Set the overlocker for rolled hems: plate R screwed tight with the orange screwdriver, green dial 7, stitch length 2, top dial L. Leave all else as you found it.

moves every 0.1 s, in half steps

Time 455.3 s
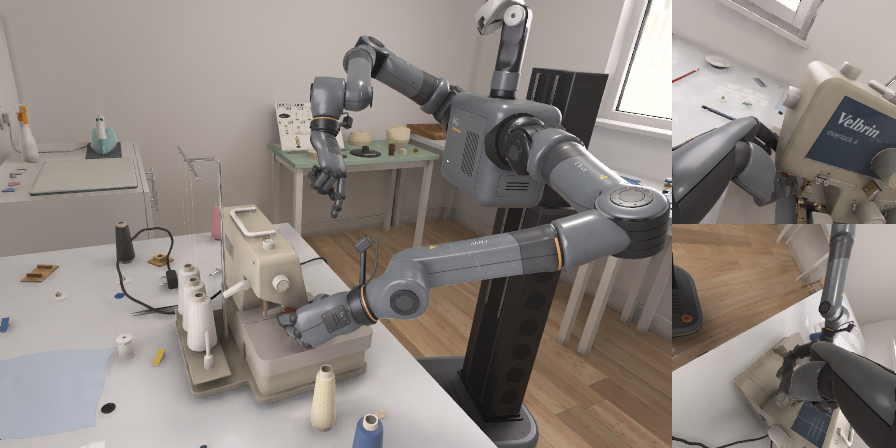C522 R494576477458590506553530421000t535577595i530610621m506540565r487538560e522505574 L487610411451552570573481565007t517472623i525440625m506455564r486458556e614554400

L500504500500504500500
L500502500500506500500e485472495
L502504496499498497500e493478497
L503502499499492497500e504496500
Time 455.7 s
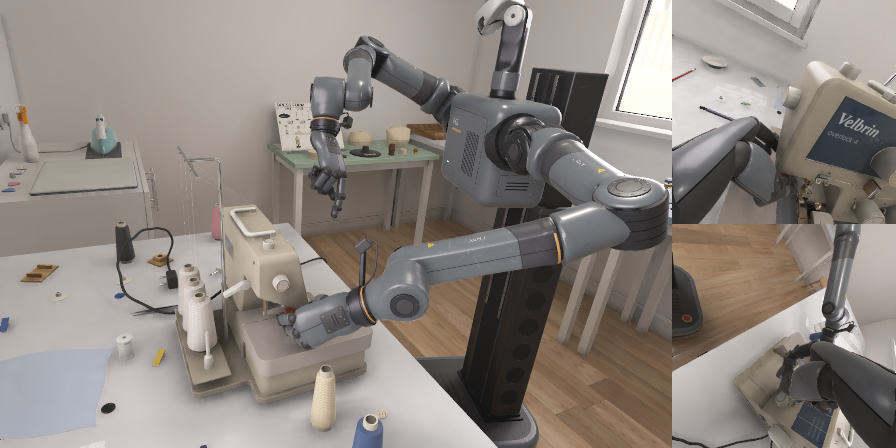C522 R493576477458590506553530421000t535577595i530610621m506540565r487538560e522505574 L487611410452553570574481565007t517472623i525440625m506455564r486458556e612550400

L503502504500494500500e508506502
Le508506502
hold
hold
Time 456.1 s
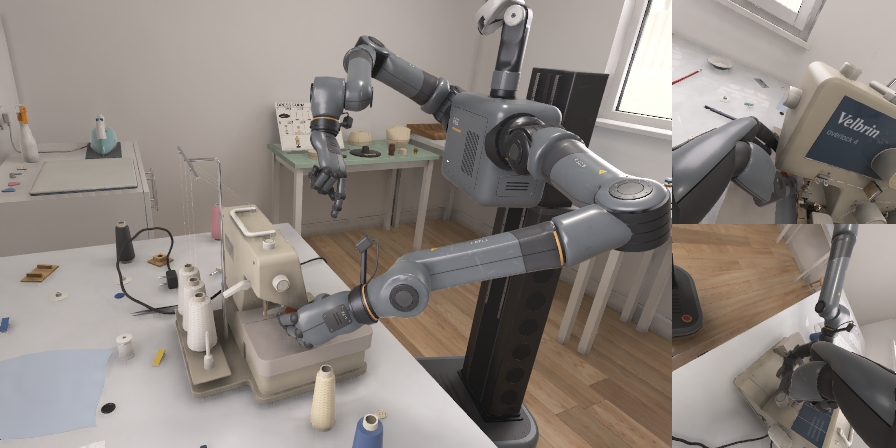C522 R494576476458590506553530421000t535577595i530610621m506540565r487538560e522505574 L487610411450553569572481567007t516471623i525440625m506455564r486458556e613551400

hold
L499504502501506498500e484478497
L501504503501510498500e476462495
L499506511e496504500
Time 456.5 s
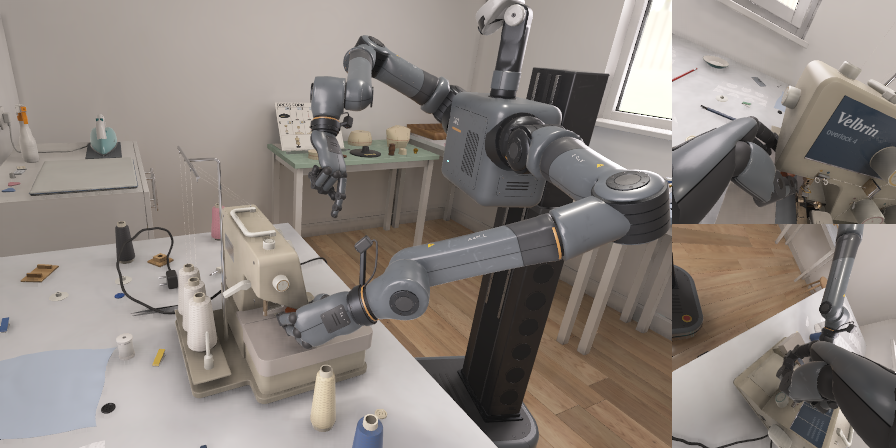C522 R494576476458590506553530421000t535577595i530610621m506540565r487538560e522505574 L487611411453552571575481564007t516471623i525440625m506455564r486458556e611547399

L502504505500494500500e529564509
L507500495500490500500e534568512
hold
hold
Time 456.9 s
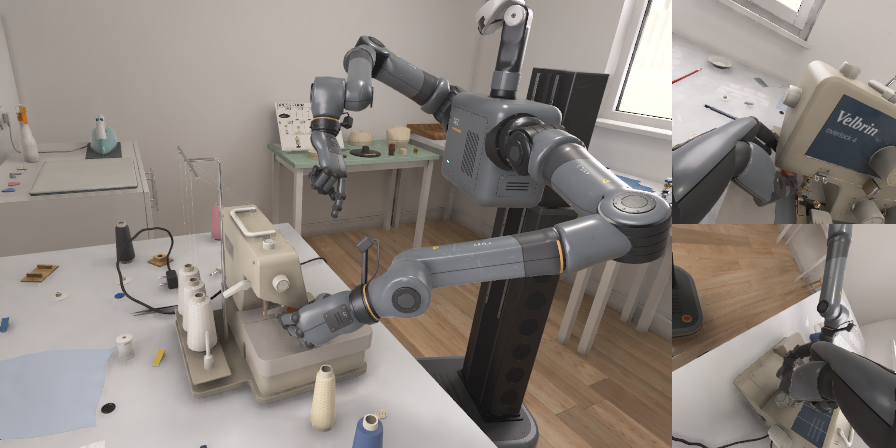C522 R494576476458590506553530421000t535577595i530610621m506540565r487538560e522505574 L487610411450552569572481566007t517471623i525440625m506455564r486458556e616556401

L498502499
hold
hold
L501502498
